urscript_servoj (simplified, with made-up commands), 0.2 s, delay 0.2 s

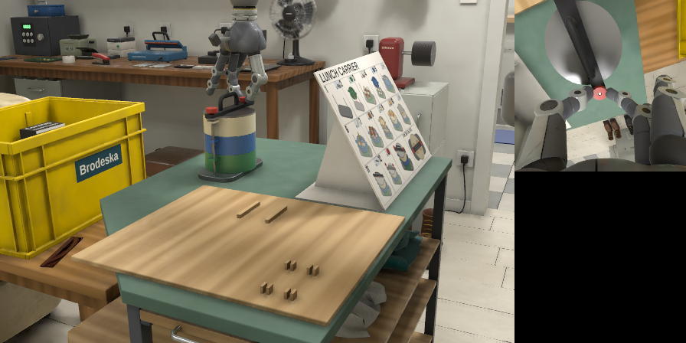R joints 18 59 12 54 -34 77 -8, 786 -154 177, 4 -1 -100, 94 -35 5, 19, tips 0 -23 175, 30 103 174, 0 19 177, -30 94 176. Torso joints 758. Base. Camera 59 1044 415, 48 -83 -30, -87 -50 -2
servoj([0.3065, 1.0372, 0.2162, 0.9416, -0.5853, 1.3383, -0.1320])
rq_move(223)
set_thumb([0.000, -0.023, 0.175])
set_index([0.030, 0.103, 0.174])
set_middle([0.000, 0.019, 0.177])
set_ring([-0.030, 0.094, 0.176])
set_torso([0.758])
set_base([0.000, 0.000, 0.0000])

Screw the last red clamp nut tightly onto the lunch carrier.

servoj([0.3689, 1.0554, 0.3392, 0.9285, -0.6843, 1.3665, -0.6754])
rq_move(210)
set_thumb([0.000, -0.027, 0.175])
set_index([0.030, 0.100, 0.175])
set_middle([0.000, 0.023, 0.178])
set_ring([-0.030, 0.096, 0.176])
